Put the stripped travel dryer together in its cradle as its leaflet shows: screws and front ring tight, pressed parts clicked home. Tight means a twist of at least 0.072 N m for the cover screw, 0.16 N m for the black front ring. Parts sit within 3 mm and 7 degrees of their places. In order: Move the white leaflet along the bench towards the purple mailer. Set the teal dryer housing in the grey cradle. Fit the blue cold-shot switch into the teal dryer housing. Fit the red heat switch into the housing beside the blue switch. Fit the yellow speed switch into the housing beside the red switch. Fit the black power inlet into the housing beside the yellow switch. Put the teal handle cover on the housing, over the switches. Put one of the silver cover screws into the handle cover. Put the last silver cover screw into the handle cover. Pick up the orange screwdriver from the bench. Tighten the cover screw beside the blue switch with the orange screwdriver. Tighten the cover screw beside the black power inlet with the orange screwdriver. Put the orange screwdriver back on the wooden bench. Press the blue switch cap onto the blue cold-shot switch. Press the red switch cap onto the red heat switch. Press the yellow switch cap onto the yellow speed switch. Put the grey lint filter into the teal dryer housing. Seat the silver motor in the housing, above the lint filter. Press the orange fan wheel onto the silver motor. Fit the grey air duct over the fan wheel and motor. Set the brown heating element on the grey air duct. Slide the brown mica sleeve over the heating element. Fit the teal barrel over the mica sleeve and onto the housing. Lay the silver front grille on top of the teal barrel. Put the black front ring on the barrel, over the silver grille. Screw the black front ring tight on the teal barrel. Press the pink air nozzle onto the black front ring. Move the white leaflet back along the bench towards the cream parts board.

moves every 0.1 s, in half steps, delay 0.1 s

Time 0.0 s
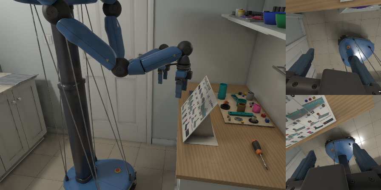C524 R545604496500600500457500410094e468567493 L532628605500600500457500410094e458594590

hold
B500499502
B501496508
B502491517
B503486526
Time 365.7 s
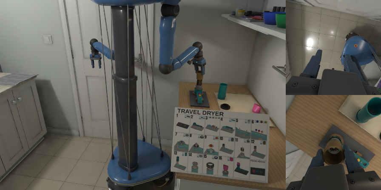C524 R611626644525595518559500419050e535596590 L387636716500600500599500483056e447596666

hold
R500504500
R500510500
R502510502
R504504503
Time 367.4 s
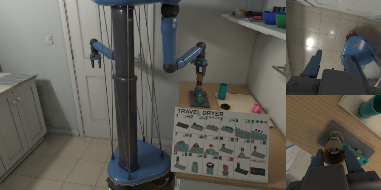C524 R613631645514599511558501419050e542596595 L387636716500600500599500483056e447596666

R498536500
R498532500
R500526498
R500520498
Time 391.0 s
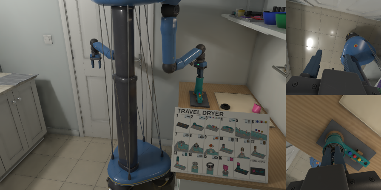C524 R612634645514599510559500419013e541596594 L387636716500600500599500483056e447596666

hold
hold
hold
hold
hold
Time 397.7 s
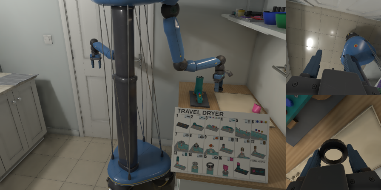C524 R642650621509600500551495586066e560593598 L387636716500600500599500483056e447596666

R493492535500452498500
R497496520500474500500
R499500504500492500500
R500500500
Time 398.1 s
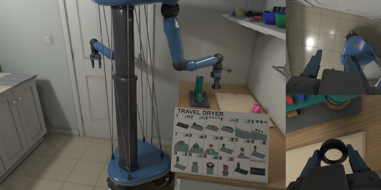C524 R641649627510599503522495597066e560593599 L387636716500600500599500483056e447596666

hold
B499500500
B491501500
B476503499
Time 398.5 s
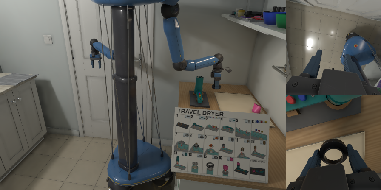C524 R641649626510599503522495597066e559593598 L387636715500600500599500483056e446596665

B461506498
B452507498
B451507498
B456506498
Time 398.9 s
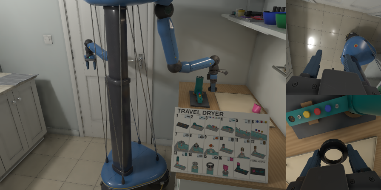C524 R628649614510599503522495597066e548593589 L375636704500600500598500482056e436596656

B468504499
B484502500
hold
R511508510
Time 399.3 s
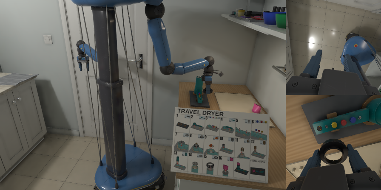C524 R618648605511599503523494597066e537593578 L365636696501600501598500482056e425596646

hold
hold
hold
hold
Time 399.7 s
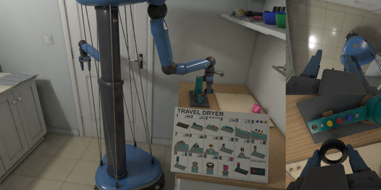C524 R619649606510599503523495597066e538593579 L366636697500600500598500482056e426596647

hold
hold
hold
R500486514500498500500
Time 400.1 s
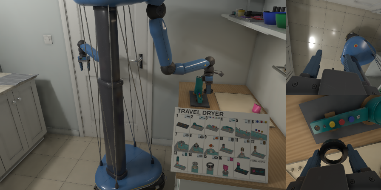C524 R619649606510599503523495597066e537593578 L366636697500600500598500482056e426596647

R492464525500496500500
R488442543500492500500
R485428563500486500500
R484424583500478500500
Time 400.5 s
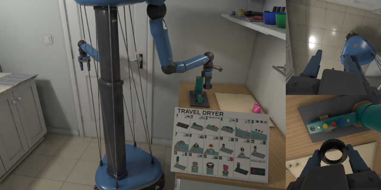C524 R618640613510599503518495598066e538593580 L366636697500600501598500482056e426596647

R485430595500472502500
R484450601500472502500
R484474599502474500500
R485498579502480500500
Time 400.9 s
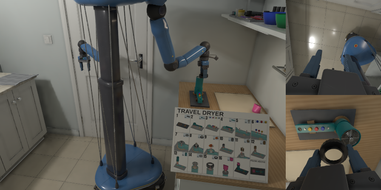C524 R614626637509599505496495600066e544590590 L366636697500600500598500482056e426596647

R488514555500488500500
R494522529500494500500
R496522512
R500514502
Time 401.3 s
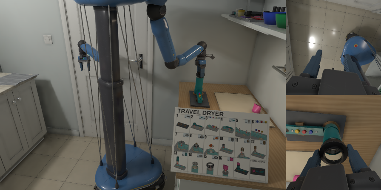C524 R612630645509599506490495599066e545588594 L366636697500600500598500482056e426596647

R500504500
hold
hold
hold
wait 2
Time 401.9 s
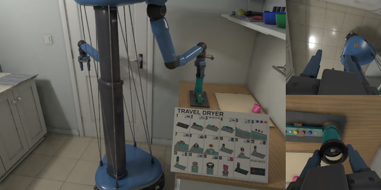C524 R612631645509599506490495599066e544589594 L366636697500600500598500482056e426596647

R500500498
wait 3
R498498498
R497500495502500500500
R496504497
R498508500
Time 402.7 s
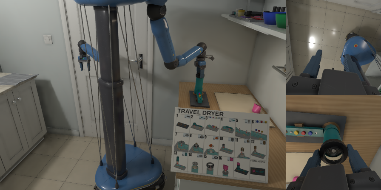C524 R611631644509599507490494599066e544589593 L366636697500600500598500482056e426596647

R502508500
R504506503
R504504503
R502504502498500502500
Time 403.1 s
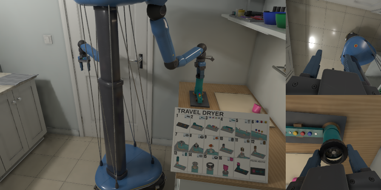C524 R612633644508599507490494599066e544589593 L366636697500600500598500482056e426596647

R500504500493500509500
R500504500488500514500
R500502500490500511500
hold
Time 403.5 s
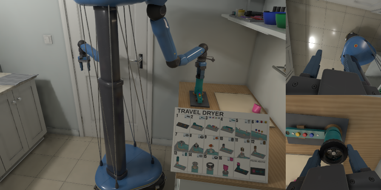C524 R612634644501600500490500600066e548586596 L366636697500600500598500482056e426596647

hold
hold
R500502498
R500506500500508502500
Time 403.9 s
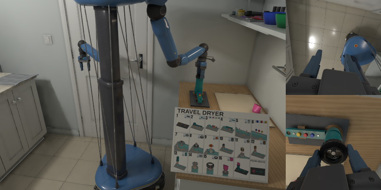C524 R612634644501600500490500600066e548586596 L366636697500600500598500482056e426596647

R500504500502546502500
R500500500502588500500
R500502500500606500500
R500502500502608500500
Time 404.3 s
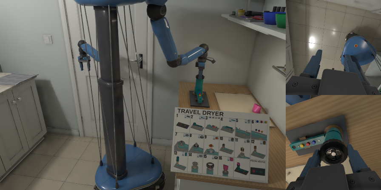C524 R612635644500600500535500594066e548586596 L366636697500600500598500482056e426596647

R500502500502608500500
R500502500500608500500
R500502500502608500500
R500502500502608500500
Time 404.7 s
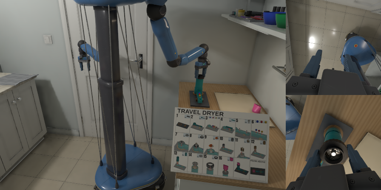C524 R612635644500600500596500528066e549586596 L366636697500600500598500482056e426596647

R500502500500610500500
R500502500500610500500
R500502500500608500500
R500502500500608500500
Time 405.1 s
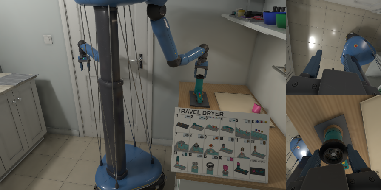C524 R612635644500600500585500447066e549586596 L366636697500600500598500482056e426596647

R500502500500608500500
R500502500500608500500
R500502500500608500500
R500502500500610500500
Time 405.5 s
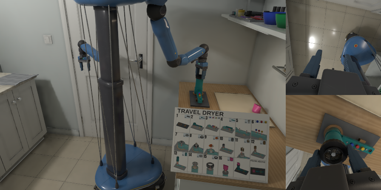C524 R612635644500600500519500402066e549586596 L366636697500600500598500482056e426596647

R498502500500610500500
R498502500500608500500
R500502500500608500500
R500502500500608500500
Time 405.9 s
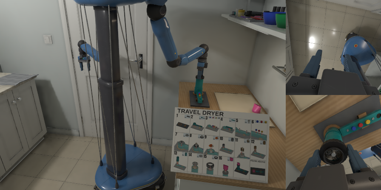C524 R612635644500600501448501415066e548586596 L366636697500600500598500482056e426596647

R500502500500608500500
R500500500500608500500
R500500500500608500500
R500500502500608502500
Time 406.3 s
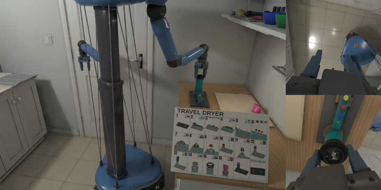C524 R612635644501600500400501491066e548586596 L366636697500600500598500482056e426596647

R500500502500608502500
R500500500500602500500
R500500500500564500500
hold
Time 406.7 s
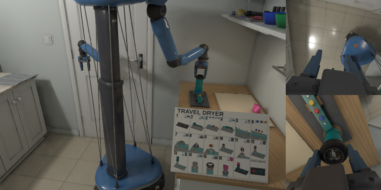C524 R612635644500600500416500554066e548586596 L366636697500600500598500482056e426596647

hold
R500500500
hold
hold
R500498500500500500510
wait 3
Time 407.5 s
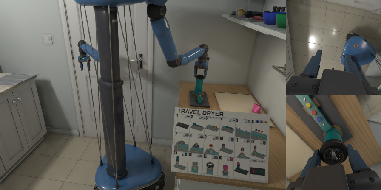C524 R612635644501600500418500557071e548586596 L366636697500600500598500482056e426596647

R500500500500492500500
R500500500500452500500
R500500500500410500500
R500500500500390500500
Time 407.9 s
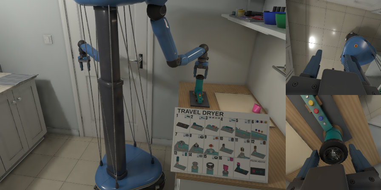C524 R612635644501600500406500534076e548586596 L366636697500600500598500482056e426596647

R500500500500386500500
R500500500500386500500
R500498500500388500500
R500498500498388500500
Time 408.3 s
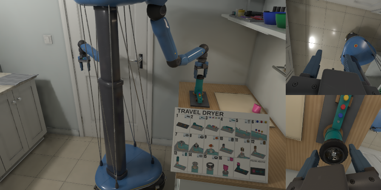C524 R612635644500600500413500451076e548586596 L366636697500600500598500482056e426596647

R498500500498386500500
R498500500500386500500
R500500498500388500500
R500500498500388500500
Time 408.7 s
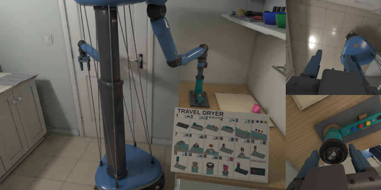C524 R612635644500600500481500402076e548586596 L366636697500600500598500482056e426596647

R500500500500386500500
R500500500500386500500
R500498500500386500500
R500498500498388500500
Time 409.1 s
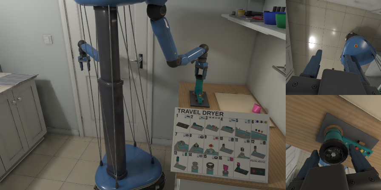C524 R612635644500600500563500423076e548586596 L366636697500600500598500482056e426596647

R500500500498388500500
R500500500500386500500
R500500500500386500500
R500500500500388500500
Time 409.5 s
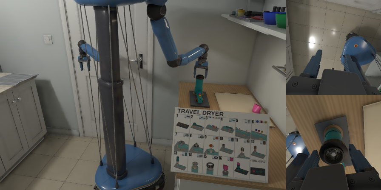C524 R612635644500600500599500488076e549586596 L366636697500600500598500482056e426596647

R500500500500388500500
R500500500500386500500
R498500500500386500500
R500498500500388500500
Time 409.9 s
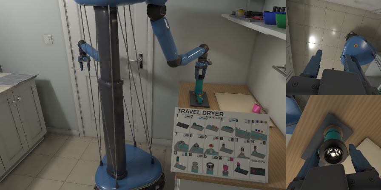C524 R612635644500600500566500575076e549586596 L366636697500600500598500482056e426596647

R500498498500388500500
R500500498500386500500
R500500500500394500460
R500500500500436500460
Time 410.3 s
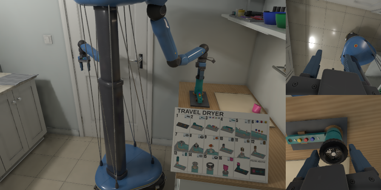C524 R612635644500600500496500600076e549586596 L366636697500600500598500482056e426596647

R500500500500478500460
hold
R500498500500500500460
R500498500500500500490
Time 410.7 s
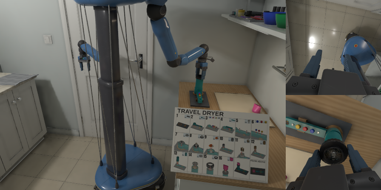C524 R612635644500600500467500594067e549586597 L366636697500600500598500482056e426596647

R500498500500500498490
R498498500500502498490
hold
R500498500500500500500
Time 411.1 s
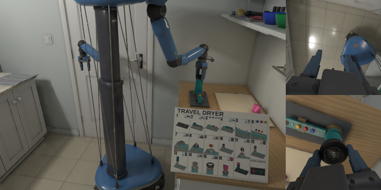C524 R612635644501600500467500595067e548586596 L366636697500600500598500482056e426596647

hold
hold
hold
hold
R500500500500548500500
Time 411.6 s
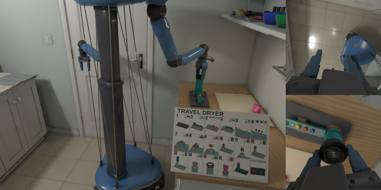C524 R612635644500600500467500595067e548586596 L366636697500600500598500482056e426596647

R500502500500596500500
R500502500500612500500
R500502500500612500500
R500502500500612500500
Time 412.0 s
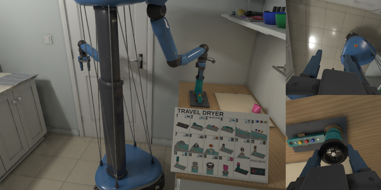C524 R612635644500600500535500594067e549586596 L366636697500600500598500482056e426596647

R500502500500614500500
R500502500500614500500
R500502500500612500500
R500502500500614500500
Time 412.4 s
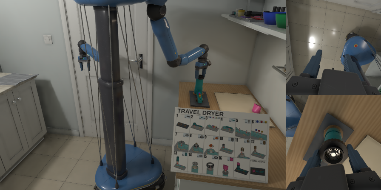C524 R612635644500600500590500544067e549586596 L366636697500600500598500482056e426596647

R500502500500614500500
R500502500500612500500
R500502500500612500500
R500502500500614500500
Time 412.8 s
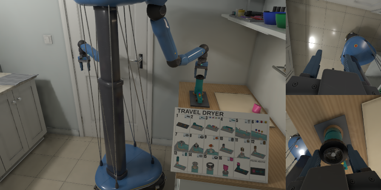C524 R612635644500600500587500451067e548586596 L366636697500600500598500482056e426596647

R500502500500614500500
R500502500500614500500
R500502500500614500500
R500502500500612500500
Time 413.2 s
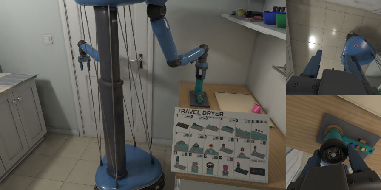C524 R612636644500600500517500402067e548586596 L366636697500600500598500482056e426596647

R500502500500612500500
R500502500500614500500
R500502500500614500500
R500502500500612500500
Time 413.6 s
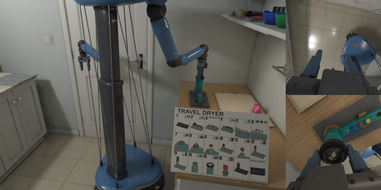C524 R612636644500600500436500423067e548586596 L366636697500600500598500482056e426596647

R500502500500612500500
R500502500500614500500
R500502500500614500500
R500502500500612500500
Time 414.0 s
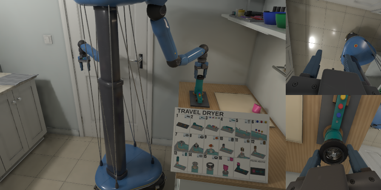C524 R612636644500600500400500499067e548586596 L366636697500600500598500482056e426596647

R500502500502606500500
R500502500500566500500
R500502500500522500500
hold
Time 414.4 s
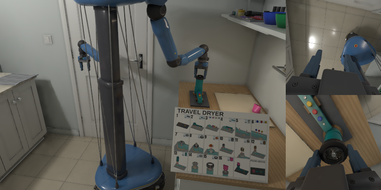C524 R612636644500600500417500556067e548586596 L366636697500600500598500482056e426596647

hold
R500500500
R500498500500500500510
hold
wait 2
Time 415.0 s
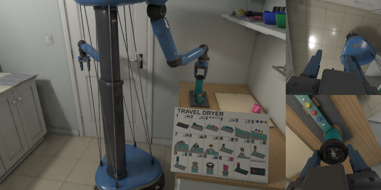C524 R612636644500600500418500558077e548586596 L366636697500600500598500482056e426596647

R500498500500492500500
R500500500500454500500
R500500498500416500500
R500500498500400500500
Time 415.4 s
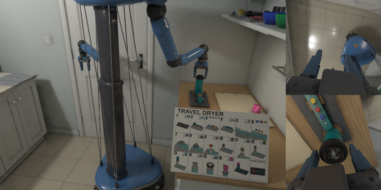C524 R612636644500600500404500527077e548586596 L366636697500600500598500482056e426596647

R500500500500398500500
R500500500500396500500
R498500500500396500500
R500498500500398500500
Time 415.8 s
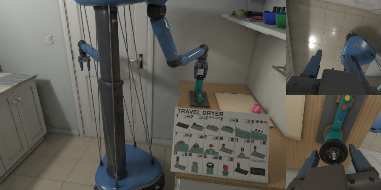C524 R612636644500600500413500450077e548586596 L366636697500600500598500482056e426596647

R500498500500398500500
R500500500500396500500
R500500500500396500500
R500500500498396500500
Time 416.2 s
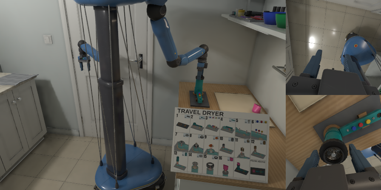C524 R612636644500600501475501403077e548586596 L366636697500600500598500482056e426596647

R500500500498404500460
R500500500500442500460
R500498500500480500460
hold
